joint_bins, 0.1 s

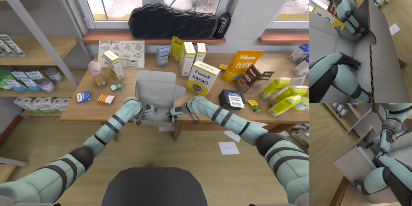R joints 38 40 -50 87 92 -56 -35, 465 -112 781, 12 5 -99, 16 98 7, 3, tips 13 34 102, 17 50 104, 4 51 103. L joints 30 12 -31 83 51 -70 -10, 495 31 773, 17 8 -98, -48 88 -1, 79, tips 9 7 104, 17 -87 105, 3 -83 105. Torso joints 277. Base. Head 0 48. Camera 112 -2 1397, 60 0 -80, 0 -100 0

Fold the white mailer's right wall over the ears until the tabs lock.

127 127 128 126 129 129 125 0 128 127 129 128 128 128 128 127 127 128 128 128 128 128 128 128 254 128 128 128 128 128 128 128 128 128 128 128 128 128 128 128
